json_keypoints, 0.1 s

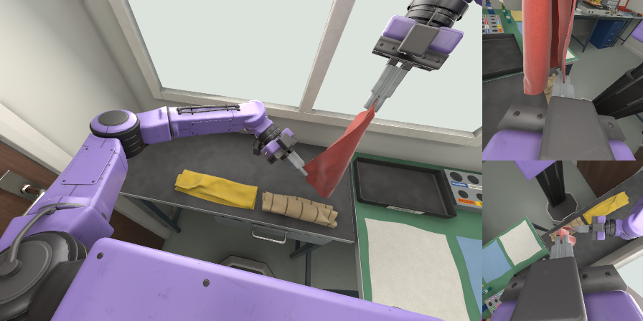R 441 -163 1225, -49 21 -85, 39 92 0, 2. L 414 -99 990, -51 -79 -34, -84 54 1, 2. Base. Head 12 58. Camera 118 14 1478, 52 11 -85, 21 -98 0
{"right": {"points": [499.9, -187.4, 1327.2, 437.1, -172.7, 1225.4, 445.6, -152.5, 1225.4]}, "left": {"points": [476.0, -4.6, 1030.9, 405.3, -93.1, 989.7, 423.6, -105.0, 989.6]}, "base": [0.0, 0.0, 0.000], "head": [0.211, 1.013]}

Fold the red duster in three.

{"right": {"points": [498.6, -190.6, 1326.5, 437.1, -173.8, 1224.4, 445.3, -155.6, 1224.4]}, "left": {"points": [475.3, -2.3, 1036.1, 406.9, -91.5, 992.9, 423.9, -102.2, 992.8]}}
